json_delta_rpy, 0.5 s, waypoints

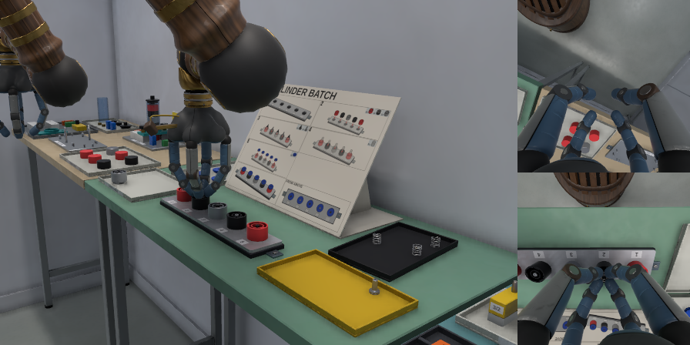R 522 67 59, 0 -1 -100, 71 70 0, 12, tips 0 -15 178, 16 0 178, 0 16 179, -15 0 178. L 286 660 123, 0 0 -100, -96 26 0, 47, tips 0 33 179, 33 0 179, 0 -34 179, -34 0 179. Base. Camera 11 -828 371, 58 77 -26, 80 -60 1

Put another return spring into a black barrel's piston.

{"right": {"position": {"x": 0.2, "y": 0.0, "z": 0.5}, "grip": 0.11, "thumb": {"thumb_x": 0.0, "thumb_y": -3.6, "thumb_z": 0.3}, "index": {"index_x": 3.7, "index_y": 0.0, "index_z": 0.2}, "middle": {"middle_x": 0.0, "middle_y": 3.7, "middle_z": 0.2}, "ring": {"ring_x": -3.6, "ring_y": 0.0, "ring_z": 0.2}}, "left": {"position": {"x": -0.2, "y": 0.0, "z": 0.2}, "rotation": {"roll": 0.1, "pitch": 0.0, "yaw": 0.0}, "thumb": {"thumb_x": 0.0, "thumb_y": -0.5, "thumb_z": 0.0}, "index": {"index_x": -0.3, "index_y": 0.0, "index_z": -0.1}, "middle": {"middle_x": 0.0, "middle_y": 0.5, "middle_z": 0.0}, "ring": {"ring_x": -0.1, "ring_y": 0.0, "ring_z": 0.0}}, "base": {"forward": 0.0, "left": -0.1, "turn_left": 0.0}}
